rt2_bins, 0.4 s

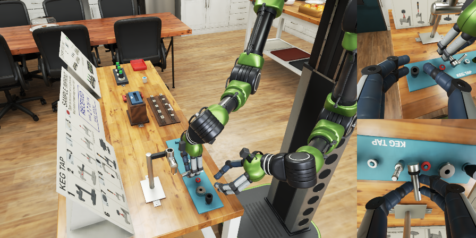R 529 131 58, 7 6 -100, -21 98 5, 9, tips 0 -14 144, 12 12 147, -12 12 146. L 472 250 115, 82 -23 -53, -27 -96 0, 23, tips 0 21 146, 12 -20 146, -12 -20 146. Base. Camera 738 747 735, -22 -79 -57, -96 28 -1

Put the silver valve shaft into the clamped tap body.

0 127 128 134 128 128 128 255 128 128 128 128 128 128 128 128 128 128 128 135 128 128 128 207 128 128 128 128 128 128 128 128 128 128 128 128
